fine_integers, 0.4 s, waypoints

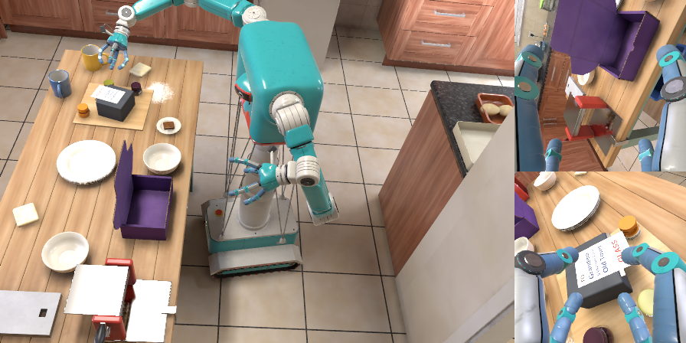R 624 -253 1069, 36 78 -50, 3 -55 -83, 59, tips 0 -36 123, 36 0 123, 0 36 123, -36 0 123. L 232 508 1205, 83 -29 -47, -47 -82 -33, 126, tips 0 73 123, 73 0 123, 0 -73 123, -73 0 123. Base. Camera 469 1388 2329, -20 -62 -76, -98 19 11
62362,-25321,106901,-21194,1859,-4143,5880,0,-3635,12315,3582,0,12326,0,3586,12327,-3582,0,12327,23231,50756,120500,-25057,9345,-16042,12610,0,7274,12311,7281,0,12308,0,-7281,12307,-7281,0,12308,0,0,0

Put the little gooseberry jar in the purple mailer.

62633,-28836,104276,-24103,-1943,-5128,5932,0,-3656,12319,3585,0,12343,0,3585,12344,-3584,0,12344,23223,50770,120503,-25053,9345,-16050,12610,0,7274,12311,7282,0,12307,0,-7282,12307,-7282,0,12307,0,0,0
